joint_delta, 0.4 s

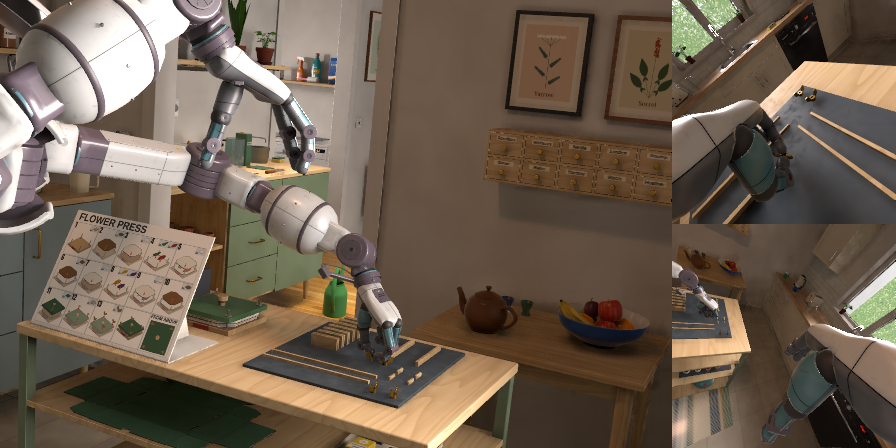R joints 96 105 -40 124 -79 88 -157, 393 -514 532, 1 -1 -100, 100 0 1, 119, tips 21 -14 152, 30 130 154, 6 130 155. L joints 97 21 -104 66 111 -38 -34, 831 -39 29, 0 0 -100, -39 92 0, 0, tips 24 -41 134, 27 -68 136, 9 -54 81. Torso joints 532. Base. Camera 69 -1783 687, 34 92 -18, 94 -33 8

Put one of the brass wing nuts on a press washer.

R501500501500500500500500t500500500i500500500m500500500 L503501500503499498503500t500492497i501507496m500499498 B500500500
